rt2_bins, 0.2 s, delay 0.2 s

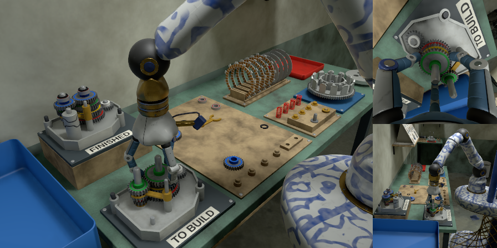R 306 386 80, 1 0 -100, -65 76 0, 64, tips 0 -40 146, 35 20 147, -34 20 147. Base. Camera -231 552 528, 79 -34 -51, -42 -91 -3

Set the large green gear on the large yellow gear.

0 128 128 150 128 128 128 126 128 126 128 130 129 128 126 129 128 128 128 128
